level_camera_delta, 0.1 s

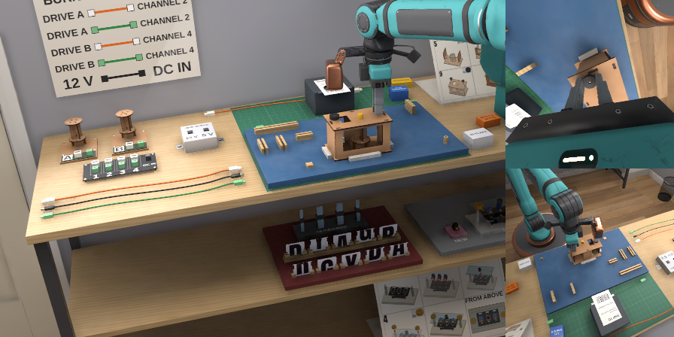R 254 687 1515, 0 100 0, -2 0 -100, 22. Camera 808, -4 48 88, 100 8 0

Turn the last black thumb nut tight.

R500501500500570500478
